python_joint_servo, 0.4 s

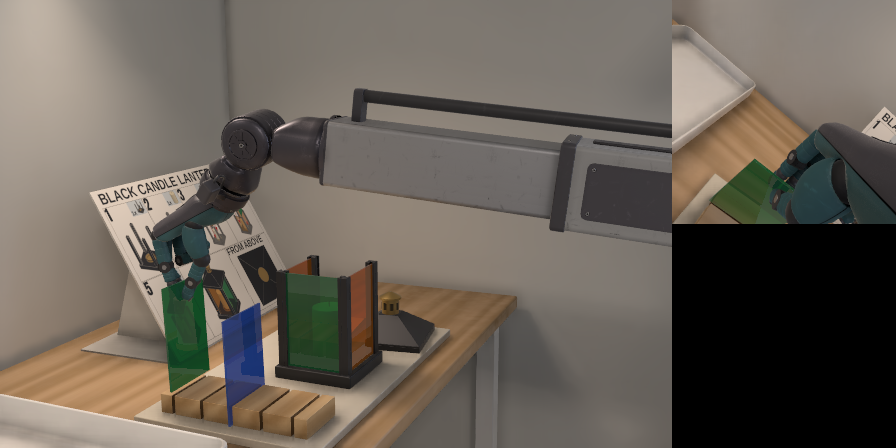R joints -16 96 247 -5 -60 8, 851 235 950, 0 0 -100, 99 17 0, 0, tips 15 41 121, 25 53 121, 6 53 122, -8 29 69, -16 30 60. Torso joints 570. Camera 39 1018 1256, 57 -80 -20, -81 -58 -2
arm.servo_j([-0.282, 1.681, 0.247, -0.082, -1.039, 0.132])
arm.gripper.move(0.000)
arm.move_thumb(0.015, 0.041, 0.121)
arm.move_index(0.025, 0.053, 0.121)
arm.move_middle(0.006, 0.053, 0.122)
arm.move_ring(-0.008, 0.029, 0.069)
arm.move_little(-0.016, 0.030, 0.060)
torso.move(0.570)

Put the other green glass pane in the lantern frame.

arm.servo_j([-0.282, 1.813, 0.265, -0.089, -1.178, 0.148])
arm.move_thumb(0.021, 0.079, 0.095)
arm.move_index(0.019, 0.035, 0.112)
arm.move_middle(0.004, 0.033, 0.109)
arm.move_ring(-0.008, 0.028, 0.065)
arm.move_little(-0.016, 0.030, 0.058)
